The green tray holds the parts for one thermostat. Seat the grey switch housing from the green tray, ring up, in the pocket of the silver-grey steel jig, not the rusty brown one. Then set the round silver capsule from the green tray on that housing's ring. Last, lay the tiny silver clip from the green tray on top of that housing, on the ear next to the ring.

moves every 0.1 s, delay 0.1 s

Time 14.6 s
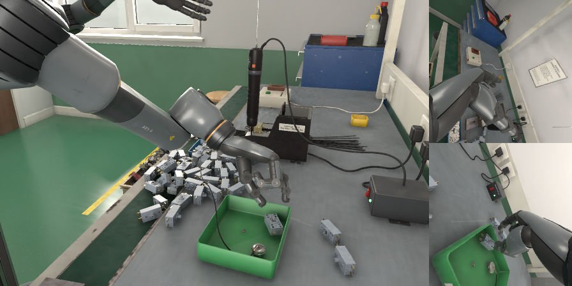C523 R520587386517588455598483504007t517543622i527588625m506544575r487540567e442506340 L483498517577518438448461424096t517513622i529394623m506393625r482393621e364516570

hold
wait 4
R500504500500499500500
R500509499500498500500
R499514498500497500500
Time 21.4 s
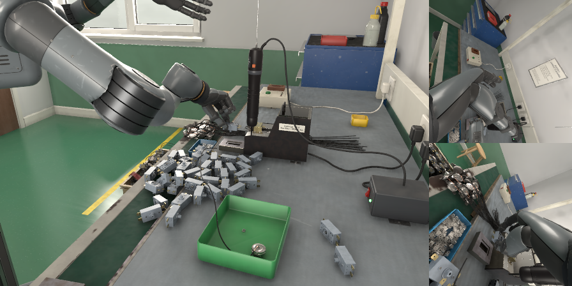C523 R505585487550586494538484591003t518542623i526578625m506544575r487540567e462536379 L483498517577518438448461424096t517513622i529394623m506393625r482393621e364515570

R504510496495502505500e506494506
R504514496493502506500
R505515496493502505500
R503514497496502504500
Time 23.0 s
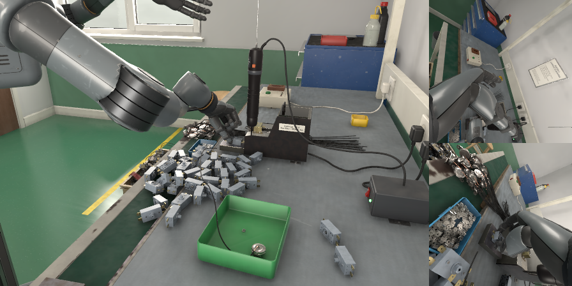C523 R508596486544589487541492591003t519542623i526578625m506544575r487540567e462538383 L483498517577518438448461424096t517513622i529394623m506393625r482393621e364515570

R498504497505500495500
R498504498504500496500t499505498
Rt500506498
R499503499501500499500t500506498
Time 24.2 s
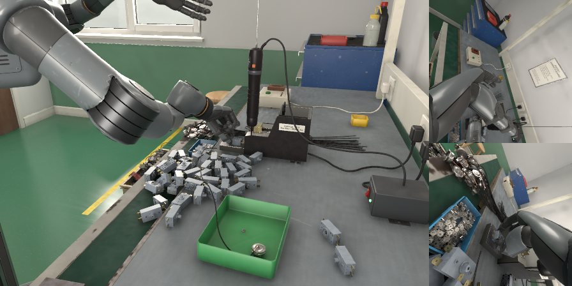C523 R508597485549587491543484589001t520544622i526579625m506544575r487540567e459541381 L483498517577518438448461424096t517513622i529394623m506393625r482393621e364515570

R500502503500503500500t502508497
R500503502t500508497
R500503501500500500500t499509496
R500503499t499509496
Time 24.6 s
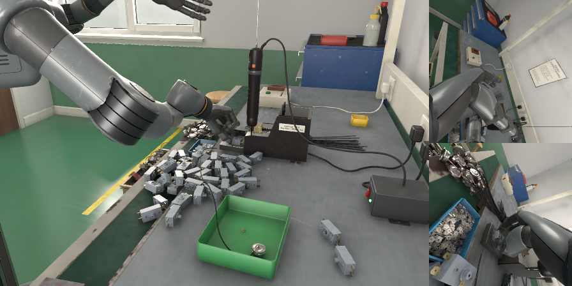C523 R508597486549587490545484588000t518545621i527580625m506544575r487540567e459542382 L483498517577518438448461424096t517513622i529394623m506393625r482393621e364515570

R500503499t499508497
hold
hold
hold
Rt503492503i501508500
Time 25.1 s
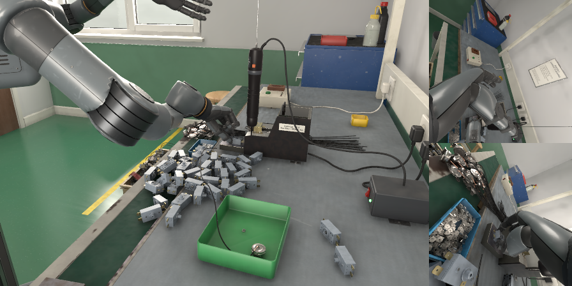C523 R508597486550586491545483588000t516547621i527581625m506544575r487540567e458543382 L483498517577518438448461424096t517513622i529394623m506393625r482393621e364515570

Rt505488504i501509500
Rt505486504i501509500
R500503499t504485504i500502500
Ri500498500
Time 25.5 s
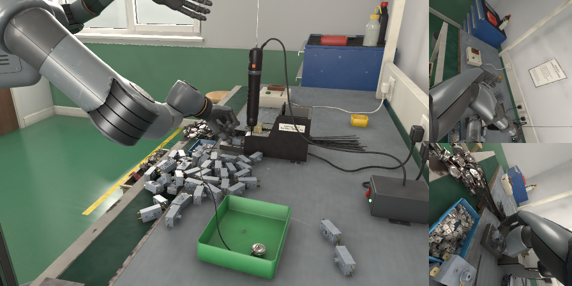C523 R508596486550586491545483588009t519542623i527590625m506544575r487540567e459542382 L483498517577518438448461424096t517513622i529394623m506393625r482393621e364515570

Rt502489503i500497500
Rt501493502i500497500
Rt500497500
Rt499500499
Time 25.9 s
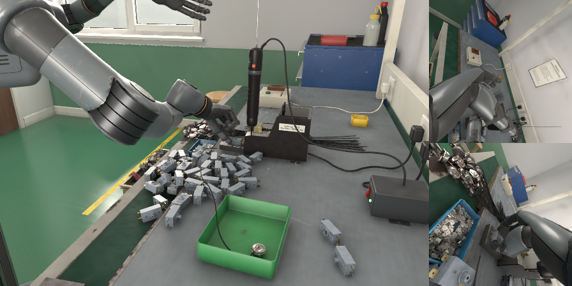C523 R508596486550586491545483588009t518540623i527586625m506544575r487540567e459542382 L483498517577518438448461424096t517513622i529394623m506393625r482393621e364515570

Rt498501499
Rt499505498
Rt500506498
R501502499t502507498
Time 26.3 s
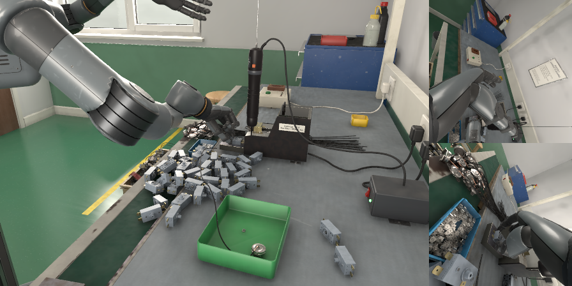C523 R508597486549586490545484588004t516545621i527586625m506544575r487540567e459542382 L483498517577518438448461424096t517513622i529394623m506393625r482393621e364515570

R500499499t503505499
R500495498t504503500
R500488499t504500501e506491497
R499482499t503495503e507489496 L500500500
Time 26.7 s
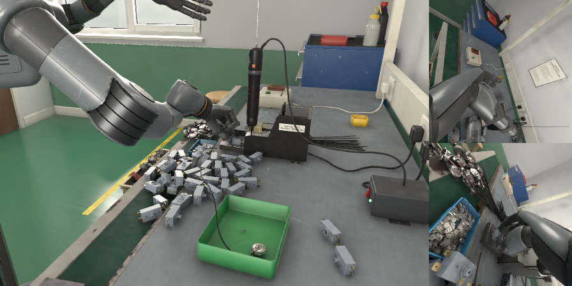C523 R508595485549587490545484588001t520548621i527586625m506544575r487540567e459541381 L483498517577518438448461424096t517513622i529394623m506393625r482393621e364515570

R495477495t500491503
R490476489t497495502
R484474479500503499500t497499500i500501500
R480474470501507499500i500501499
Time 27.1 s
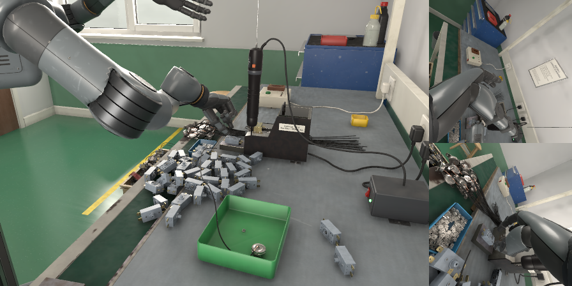C523 R504585481550586490547483587008t519541623i527586625m506544575r487540567e460537375 L483498517577518438448461424096t517513622i529394623m506393625r482393621e364515570

R483477463503514497500t499501499
R489482460505522495500
R495487460505526495500e486506486
R498491463505527495500e489508492
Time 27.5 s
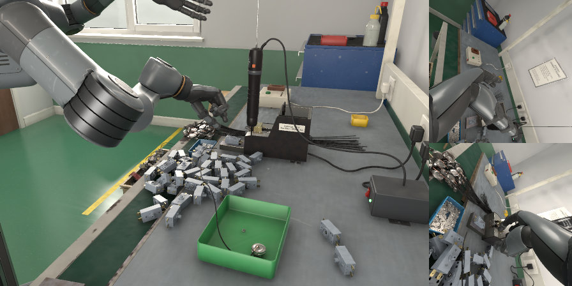C523 R498576464550585482567475570007t518542622i527587625m506544575r487540567e454537365 L483498517576518438448461424096t517513622i529394623m506393625r482393621e364515570

R501493464505528494500e489510496
R501493464505528494500e489512499
R501492464505528494500e490512500
R501493464505528494500e490513501
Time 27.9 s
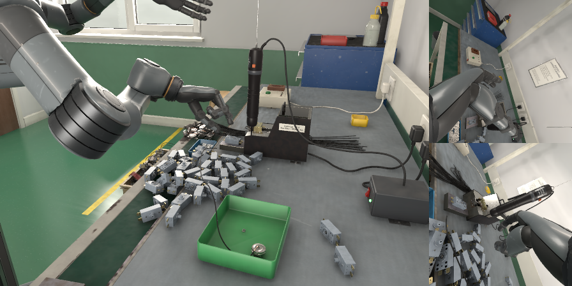C523 R498573450548583471585466541007t518542622i527587625m506544575r487540567e450540364 L483498517577518438448461424096t517513622i529394623m506393625r482393621e364515570

R501493464505528494500e490512502
R502494464505528494500e491511502
R504495463506528495500e491510500
R505498462507527497500e488511499
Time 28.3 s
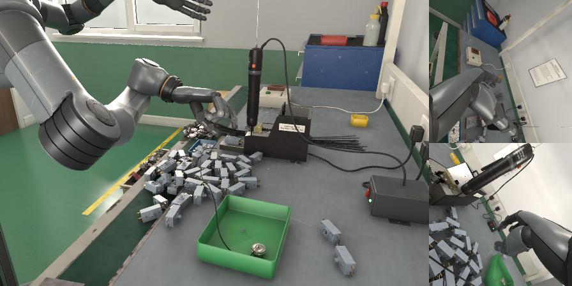C523 R499570432539583459590456496007t518542622i527587625m506544575r487540567e445545363 L483498517577518438448461424096t517513622i529394623m506393625r482393621e364515570

R508501460508527499500e477520501
R511505458509527501500e466531508
R512508457510527503500e464532512
R513510456511526504500e469526515
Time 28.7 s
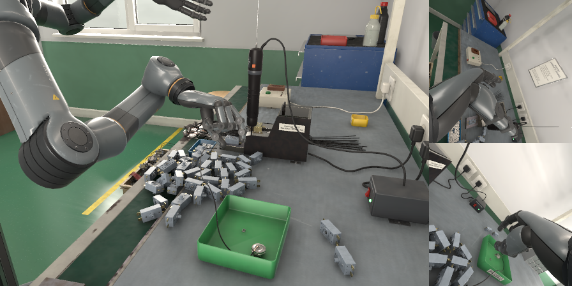C523 R502571417524588459583460461007t518542622i527587625m506544575r487540567e437552364 L483498517576518438448461424096t517513622i529394623m506393625r482393621e364515570

R514511456511526504500e476521518
R514511455511525504500e482519521
R514511455512525503500e488517525
R514512454512526504500e494514527
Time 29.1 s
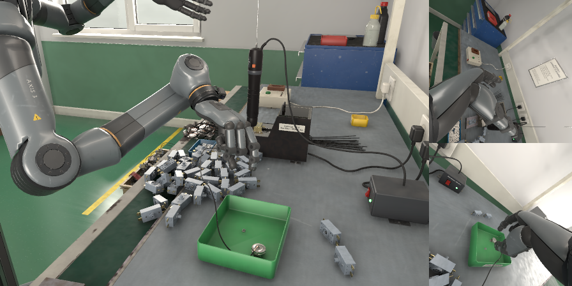C523 R507576398504595470564474428007t518542622i527587625m506544575r487540567e426562371 L483498517577518438448461424096t517513622i529394623m506393625r482393621e364515570

R513514454511525504500e501507522
R512517456510522504500e505502513
R509522461506514502500
R506524470502506501500
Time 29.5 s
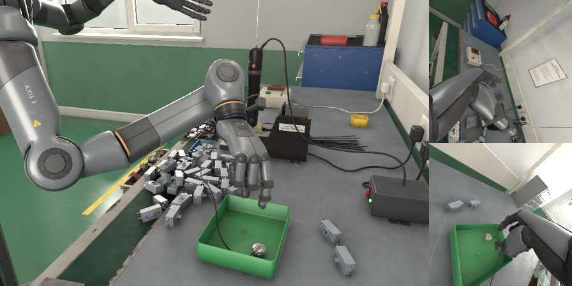C523 R512583378491599487535491407007t518542622i527587625m506544575r487540567e426565380 L484498517577518438448461424096t517513622i529394623m506393625r482393621e364515570

R503519479500502500500
R502512488
R501506495
hold
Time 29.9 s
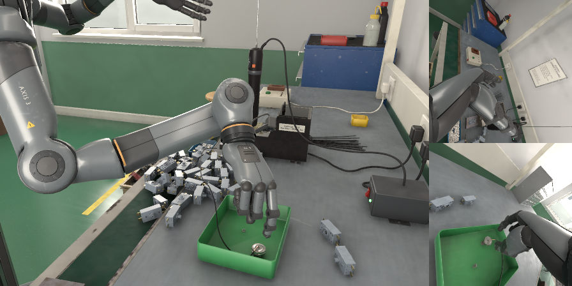C523 R513589372490599488534492406007t518542622i527587625m506544575r487540567e424565378 L483498517577518438448461424096t517513622i529394623m506393625r482393621e364515570

hold
R500502500502501498500
R500505501503503496500
R500509501505505493500
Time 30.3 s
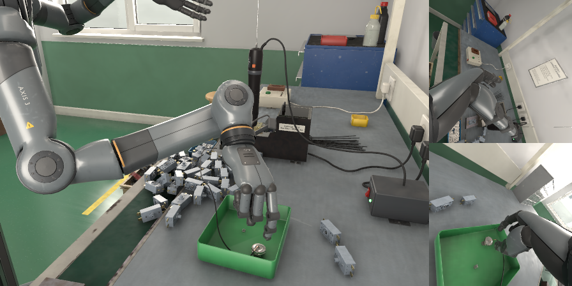C523 R513590372493599490532493405007t518542622i527587625m506544575r487540567e423566379 L483498517577518438448461424096t517513622i529394623m506393625r482393621e364515570

R501512501506505492500
R501514500504503494500
R501516500502502497500
R501515499
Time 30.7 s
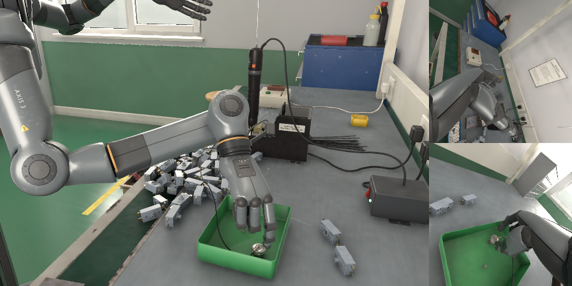C523 R514596373501600496526496403007t518542622i527587625m506544575r487540567e420567381 L483498517577518438448461424096t517513622i529394623m506393625r482393621e364515570

R500513499
R500510499
R500508500
hold
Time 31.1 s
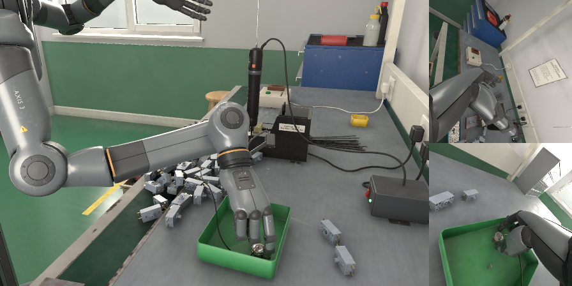C523 R514600372501600496525496403007t518543622i527587625m506544575r487540567e419568381 L483498517577518438448461424096t517513622i529394623m506393625r482393621e364515570

Rt500501499
Rt500502499
hold
Rt501503498
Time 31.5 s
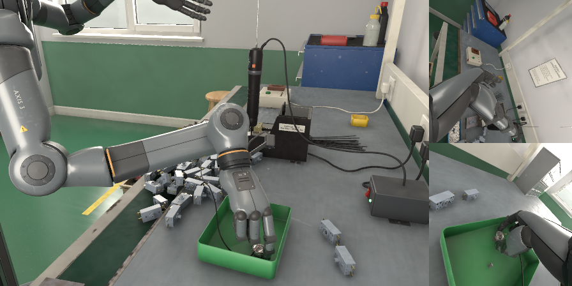C523 R514601372501600496526496403005t518544621i527587624m506544575r487540567e419568381 L483498517577518438448461424096t517513622i529394623m506393625r482393621e364515570

Rt501502499 L500500500
Rt502501499
Rt501499501
Rt500499501i500494500
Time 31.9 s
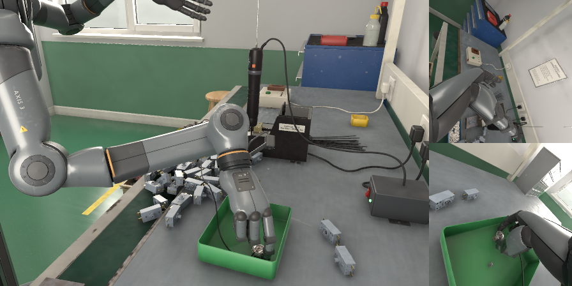C523 R514601372501600496526496403003t519546620i527587624m506544575r487540567e419568381 L483498517577518438448461424096t517513622i529394623m506393625r482393621e364515570

Rt499499501
R500501500t498498501
Rt497499501i499496500
hold
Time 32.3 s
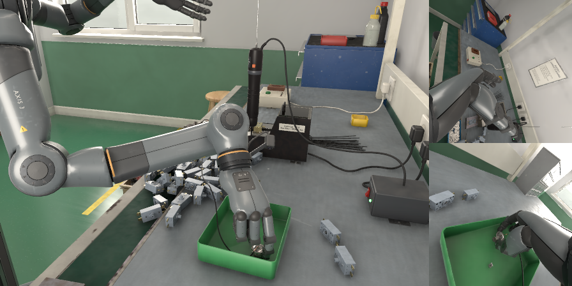C523 R514601372501600496526496403002t518546621i527584624m506544575r487540567e419568381 L483498517577518438448461424096t517513622i529394623m506393625r482393621e364515570

hold
hold
Rt501499500i500497500
Rt502499500
Rt503499500
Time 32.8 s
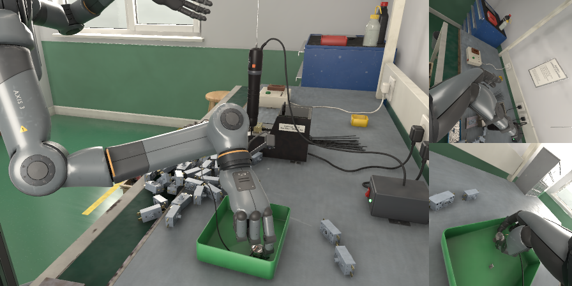C523 R514601372502600496526496403002t517545621i527583625m506544575r487540567e419568381 L483498517577518438448461424096t517513622i529394623m506393625r482393621e364515570

Rt504500499
hold
Rt502502499
Rt500504499
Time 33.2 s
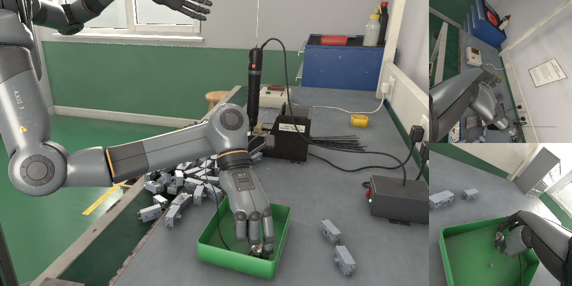C523 R514601372501600496525496403003t521544621i527583625m506544575r487540567e419568381 L483498517577518438448461424096t517513622i529394623m506393625r482393621e364515570

Rt497505499
Rt496506499
Rt495506499
Rt496505499
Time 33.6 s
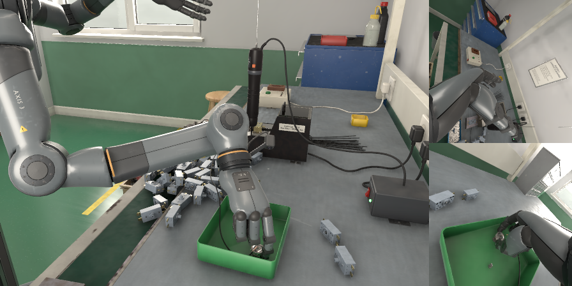C523 R514601372501600496526496403001t518546621i527583625m506544575r487540567e419568381 L483498517577518438448461424096t517513622i529394623m506393625r482393621e364515570

Rt498502500
Rt502499500
Rt506495501
Rt505492502
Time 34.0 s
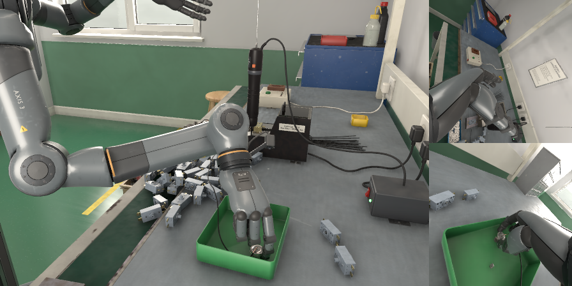C523 R514601372501600496526496403000t515548621i527584625m506544575r487540567e419568381 L483498517577518438448461424096t517513622i529394623m506393625r482393621e364515570

Rt505492501
Rt505493501i500497500
Rt503496500i500496500
Rt500501500
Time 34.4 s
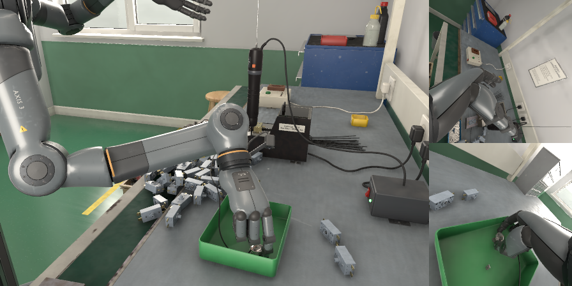C523 R514601372501600496526496403005t522541621i527581625m506544575r487540567e419568381 L483498517577518438448461424096t517513622i529394623m506393625r482393621e364515570

Rt496506499i500496500
R500501500t495508499
R500497500t495507499i500496500
R500492500t495507499
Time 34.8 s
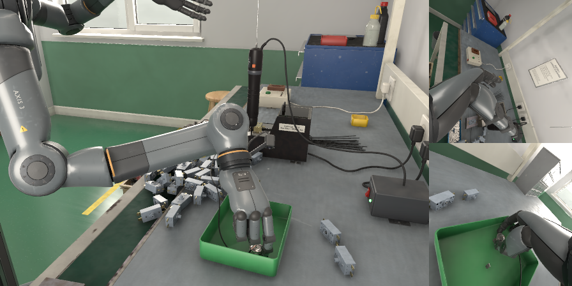C523 R514601372501600496526496403001t518545621i527580625m506544575r487540567e419568381 L483498517577518438448461424096t517513622i529394623m506393625r482393621e364515570

R500486500t498503500
R500482500t501497501
R500477501t503495501e506497496
R499473502
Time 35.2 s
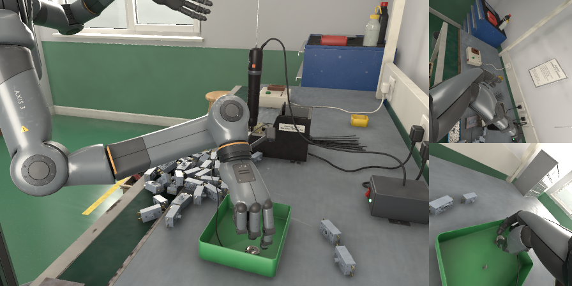C523 R514594372501600496526496403000t516548621i526576625m506544575r487540567e420567381 L483498517577518438448461424096t517513622i529394623m506393625r482393621e364515570

R499471502
R500472502
R500478502
R500486502
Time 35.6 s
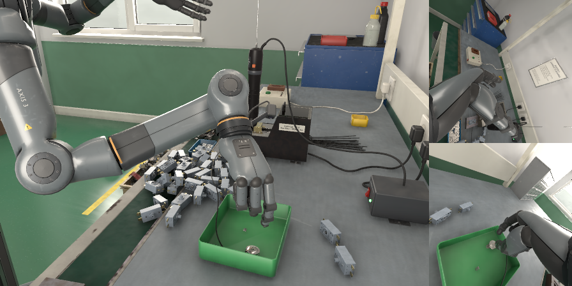C523 R514583373502600496526496403000t518545622i526576625m506544575r487540567e424566380 L483498517577518438448461424096t517513622i529394623m506393625r482393621e364515570

R500493501
R500498500
hold
hold
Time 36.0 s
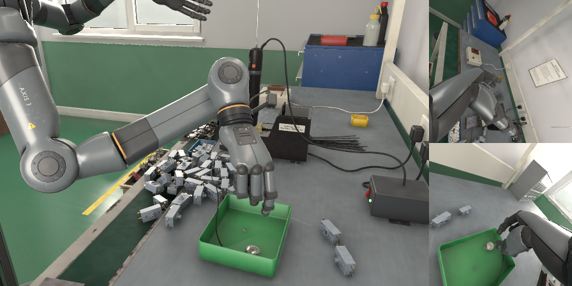C523 R513580374501600496526496403000t518545621i526576625m506544575r487540567e425566381 L483498517577518438448461424096t517513622i529394623m506393625r482393621e364515570

Rt500497501i500503500m500498500
Ri501508500m500499502
Rm500501504
Ri501507500m500501505
Rm500502505
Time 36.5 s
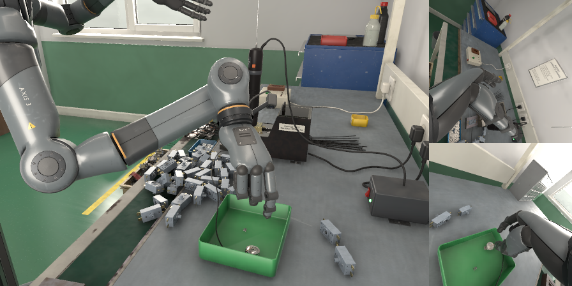C523 R513580374501600496526496403005t518542622i527584625m506544579r487540567e424566381 L483498517577518438448461424096t517513622i529394623m506393625r482393621e364515570

Rm500502505
Rm500502505
Rm500502505
Rm500503505
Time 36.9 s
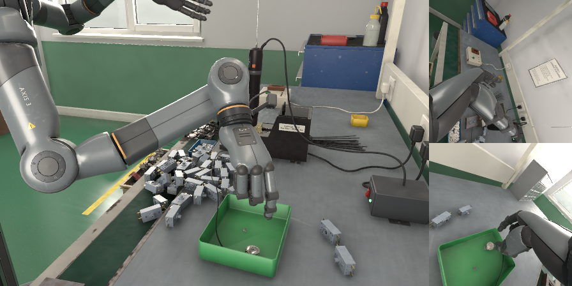C523 R513580374501600496526496403008t517542622i527586625m506546586r487540567e424566381 L483498517577518438448461424096t517513622i529394623m506393625r482393621e364515570

Rm500503505
Rm500503505
Rm500503504
Rm500503504
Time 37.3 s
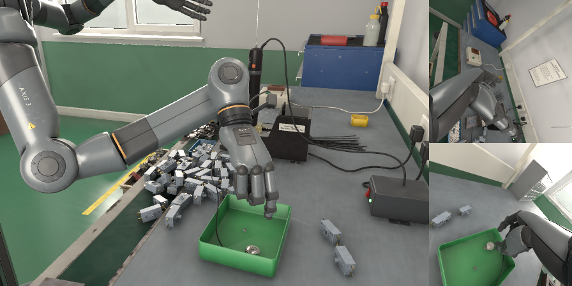C523 R513580374501600496526496403009t517542622i527586625m506550592r487540567e424566381 L483498517577518438448461424096t517513622i529394623m506393625r482393621e364515570

R500500500500499500500m500504504
R499501499500497500500m500504504
R498503498500493500500m500504504
R496506497500488500500m500504504
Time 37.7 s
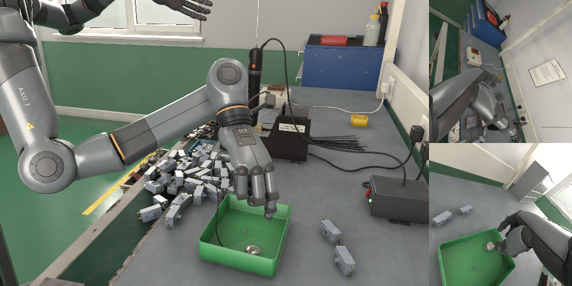C523 R513581373501600496531496405012t517542622i527586625m506554597r487540567e423566379 L483498517577518438448461424096t517513622i529394623m506393625r482393621e364515570

R495508497500485500500m500504504
R494509496500482500500m500505504e477499481
R495509496500482500500m500505504e477497479
R495509496500482500500m500505504
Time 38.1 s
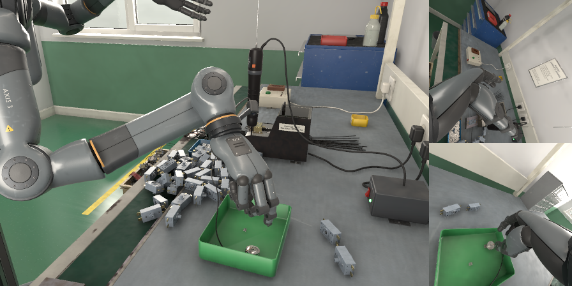C523 R511584372502600496553496415015t518542622i527586625m506560602r487540567e414566372 L483498517576518438448461424096t517513622i529394623m506393625r482393621e364515570

R495509496500483500500m500505503
R496507497500487500500m500505503
R497505498500491499500m500505503
Rm500505503
